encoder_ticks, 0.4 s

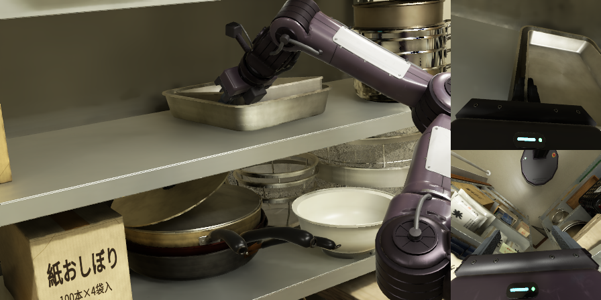R joints -19 146 45 105 -83 52 140, 429 -224 1394, 0 0 -100, 0 100 0, 110. L joints 121 -15 68 87 73 0 61, 513 579 1553, 55 60 -58, 78 -63 8, 6. Torso joints 916. Camera -756 262 1793, 94 24 -25, 23 -97 -7
1830,3709,2557,3243,1098,2643,3645,110,3423,1872,2817,3043,2882,2050,2739,6,916

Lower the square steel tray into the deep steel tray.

1829,3710,2557,3241,1098,2643,3645,110,3460,1883,2863,3009,2882,2117,2726,0,916
